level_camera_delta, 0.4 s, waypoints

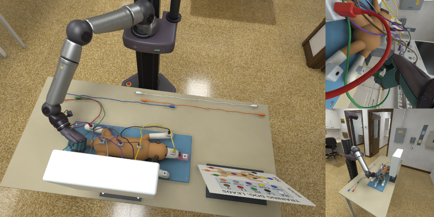R -339 958 218, -5 59 -81, 99 -7 -12, 1, tips 17 35 124, 17 57 125, 7 45 63, -10 43 56, -22 42 51. Base. Camera 1079, 5 90 44, 100 -5 0

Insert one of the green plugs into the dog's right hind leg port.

R500512499500500500499t500505499i500494498m500500501r500500499l500500500 B500500500
